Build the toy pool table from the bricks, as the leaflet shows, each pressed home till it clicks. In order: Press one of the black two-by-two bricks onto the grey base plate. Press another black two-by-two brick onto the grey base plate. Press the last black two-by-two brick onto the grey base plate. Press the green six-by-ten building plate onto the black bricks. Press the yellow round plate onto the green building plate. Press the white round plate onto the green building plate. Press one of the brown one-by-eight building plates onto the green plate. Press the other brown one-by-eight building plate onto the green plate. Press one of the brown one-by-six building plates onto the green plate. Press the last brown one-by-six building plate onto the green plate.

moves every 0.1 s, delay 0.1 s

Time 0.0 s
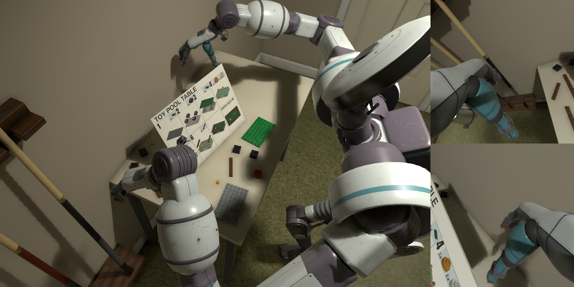C553 R486721530501600500400501509119t521487652i530630654m506630655e622693545 L451711359501600500600499492119t521514652i530370654m506370654e508723269

hold
R500497500 L500497500
R500491500e498500499 L500491500e501499507
R500483500500500501500e498496498 L500482500500500501500e503494510
R499475500e498490498 L500475500e503488511
R500472500e497485499 L500472500e502484511
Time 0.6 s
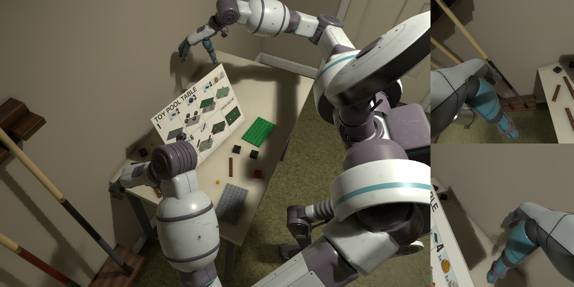C553 R486716530500600500400500509119t521487652i530630654m506630655e621692544 L451705359500600500600500491119t521514652i530370654m506370654e508722272

R500472500e497483499 L500472500e503482509
R500474500500500500500e499480499 L500474500e504480507
R500477500e500479499 L500476500500500501500e506479504
R500476500e500478499 L500476500e506479504
R500477500e501479499 L501477500e507479504
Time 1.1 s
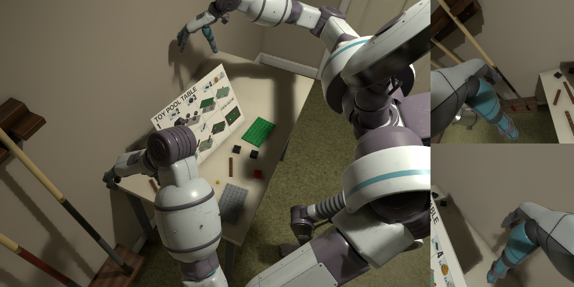C553 R486702530499600500400500509119t521487652i530630654m506630655e620683544 L451691359499600500600501491119t521514652i530370654m506370654e510712276

R500478500500500501500e501478499 L501479500e508479504
R500480500e502478499 L500480500e509479504
R501481500500500500500e501477499 L500481500e510480505
R501483500e501478499 L500485500e512482505
R500490500500500499500e501481498 L500492500500500499500e516486504
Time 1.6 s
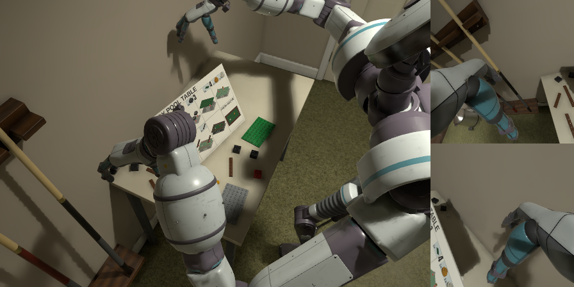C553 R486691530499600500400499509119t521487652i530630654m506630655e621671543 L451680359499600500600501491119t521514652i530370654m506370654e514701278

R500500500500500498500e500489498 L500501500500500498500e514495505
R500504500 L500505500e508502504
R500505500 L500506500e502505503
hold
hold
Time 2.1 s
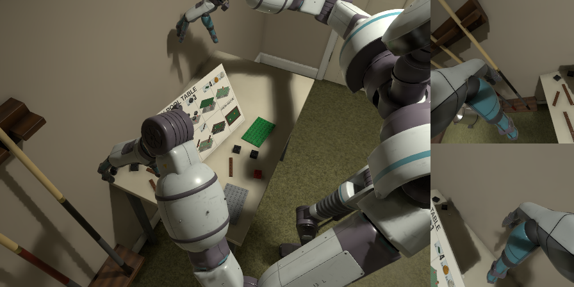C553 R486691530501600500400501509119t521487652i530630654m506630655e621666542 L451680359501600500600499492119t521514652i530370654m506370654e520699280

hold
B500500496
B500500485
B500500471
B500500458
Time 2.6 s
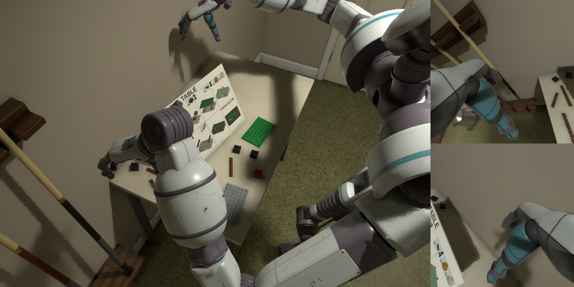C553 R490690533501600500401501512119t521487652i530630654m506630655e623666543 L451680364501600500599499489119t521514652i530370654m506370654e518699282

B500500446
B500500437
B500500429
B500500425
B500500422
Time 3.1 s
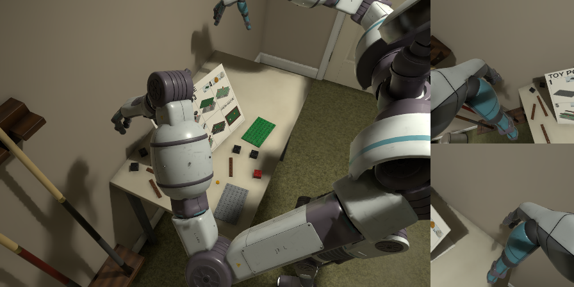C553 R528690558501600499406501533119t521487652i530630654m506630655e657666539 L453680401501600500595499468119t521514652i530370654m506370654e502699305

B500500423
B500500426
B500500431
B500500439
B500500450
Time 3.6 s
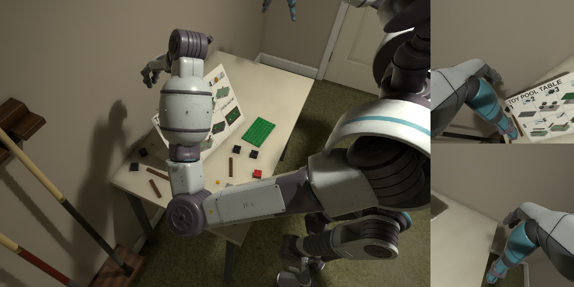C553 R580690577500600499418500557119t521487652i530630654m506630655e700666524 L466680446501600499583499444119t521514652i530370654m506370654e488699341

B500500462
B500500475
B500500489
hold
L499500500500500500500
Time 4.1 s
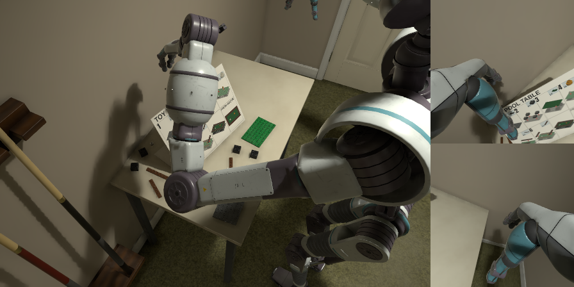C553 R601690581500600499424500565119t521486652i530630654m506630655e718666513 L474680461501600499577499436119t521514652i530370654m506370654e485699358

hold
hold
hold
L507507499500503500500t500497501i500503501m500503500e497498489
L514515497500507500500t500494501i500506501m500507500e494497479
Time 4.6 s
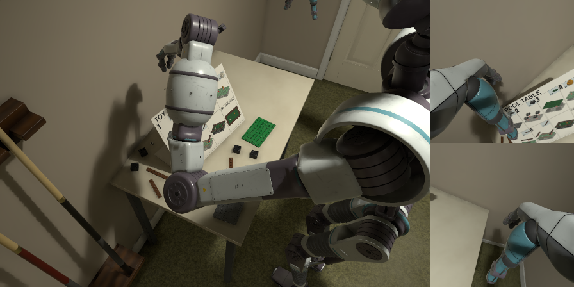C553 R601690581500600499424501565119t521486652i530630654m506630655e718666513 L474680461501600499576499436119t521513652i530370654m506370654e485699358

L521524495500510500500t500491501i500509501m500510500e499505474
L526531493500513500500t500490500i500510500m500511500
L530534493501514500500t500490500i500510500m500511500
L531534494501515500500t500489500i500510500m500511500
L531534494500515499500t500489500i500510500m500511500
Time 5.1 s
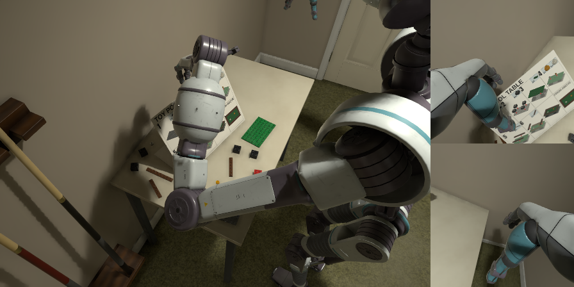C553 R601690580500600499424501565119t521486652i530630654m506630655e718666513 L487694458500600499561500421094t522500653i530385655m506385654e486703346

L530534493500515499500t500488500i500511500m500511500
L530535493500514499500t500488500i500511500m500511500
L531534494500514500500t500489500i500511500m500511500
L531534494500515500500t500490500i500511500m500511500
L530534493500515500500t500492500i500505500m500505500e518518480
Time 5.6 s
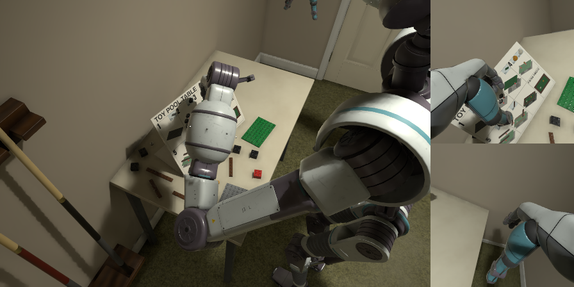C553 R601690580500600499424501565119t521486652i530630654m506630655e718666513 L503712455499600499538499408060t522482653i530402655m506402655e493711334

L530535493500515499500t500498500i500505500m500504500
L531534494501514499500t500498500m500502500
L530533494501514500500i500503500
L530535493500514500500t500491499i500507499m500504499
L530535493500515499500t500499500i500500499m500501500
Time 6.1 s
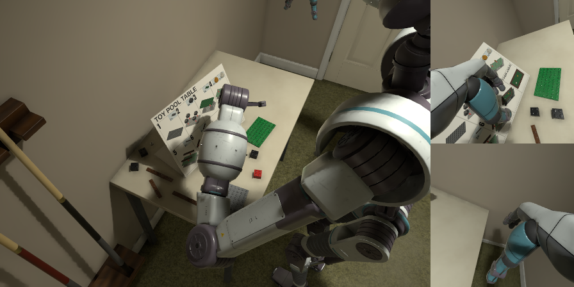C553 R601690580500600499424501565119t521486652i530630654m506630655e718666513 L519730452499600500513500401048t522477653i530409655m506408654e501718324

L531534494500515499500i500498500
L531534494500515499500
L530534494500514500500m500499500
L529535494500514500500
L529535494500515499500
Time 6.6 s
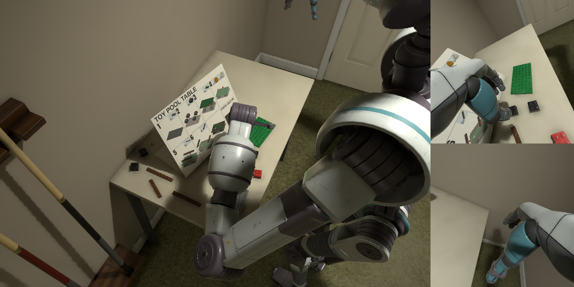C553 R601690580500600499424501565119t521486652i530630654m506630655e718666513 L535748449499600499486499401047t522476653i530408655m506409654e506722317

L526537494500515499500
L522537495501513500500
L514533497501508500500
L506526498
L500514500
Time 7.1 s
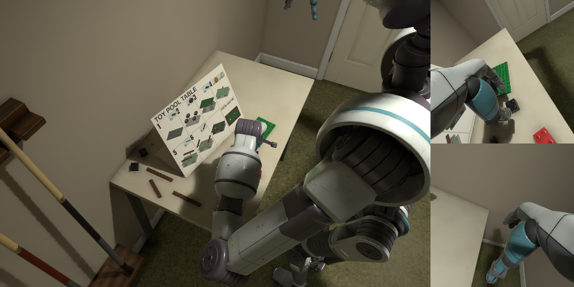C553 R601690580500600499424501565119t521486652i530630654m506630655e718666513 L546766447499600500466500406047t522476653i530408655m506408654e510724314

hold
L500500500
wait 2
L500501499
L500503498
L501504497500501499500
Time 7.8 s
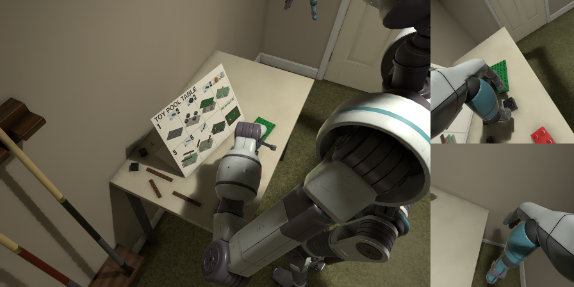C553 R601690580500600499424501565119t521486652i530630654m506630655e718666513 L546769446500600500466500406047t522476653i530408655m506408654e511725313

L501504497
L501503497
L501503497
L501504498
L500505500
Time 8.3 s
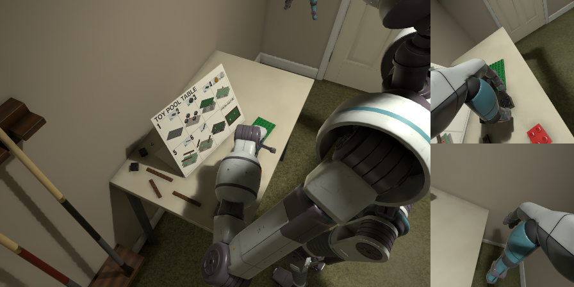C553 R601690580500600499424501565119t521486652i530630654m506630655e718666513 L547771445500600500465500406047t522476653i530408655m506408654e511725311

L500505500
L500504500
L500505500
L500505500
L500505500
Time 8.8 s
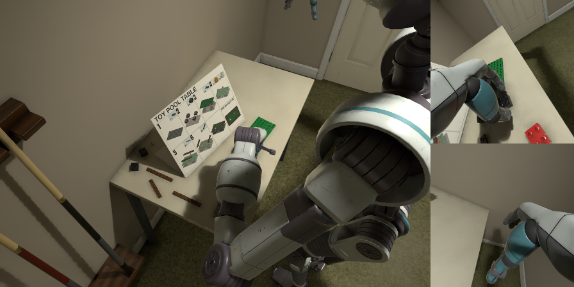C553 R601690580500600499424501565119t521486652i530630654m506630655e718666513 L547773445501600500465500406047t522476653i530408655m506408654e512725311

L500504500
L500504500
L500505500
L500505500
L500505500
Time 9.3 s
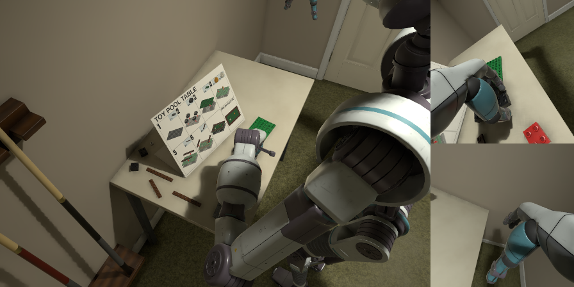C553 R601690580500600499424501565119t521486652i530630654m506630655e718666513 L547776445501600500465500406047t522476653i530408655m506408654e513725311

L500505500
L500505500
L500505500
L500504500
L500500500
